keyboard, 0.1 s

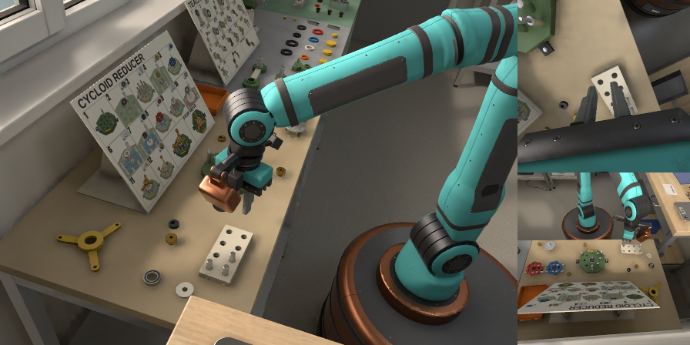R 22 638 642, 0 100 1, 84 0 -54, 23. Camera 1465, 6 64 76, 100 -10 0

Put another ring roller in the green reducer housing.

> a2 f6 s16
